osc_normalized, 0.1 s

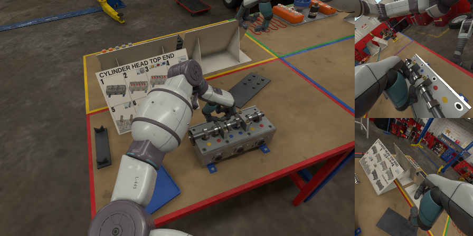R 794 -256 366, 0 0 -100, 98 20 0, 13, tips 24 35 134, 26 82 135, 9 55 92. L 662 29 152, 0 0 -100, 43 90 0, 0, tips 21 -44 133, 27 -69 136, 9 -56 81. Base. Camera 304 427 752, 58 -35 -73, -59 -80 -9

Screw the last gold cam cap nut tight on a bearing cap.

[-0.020, 0.011, 0.016, -0.002, -0.004, 0.000, 0.78, 0.000, 0.000, 0.000, 0.000, 0.000, 0.000, 0.000, 0.000, 0.000, 0.003, 0.001, -0.002, 0.002, 0.000, -0.015, 1.00, -0.001, -0.009, -0.010, -0.001, 0.002, -0.006, 0.000, 0.000, -0.007, 0.001, -0.001, -0.002]
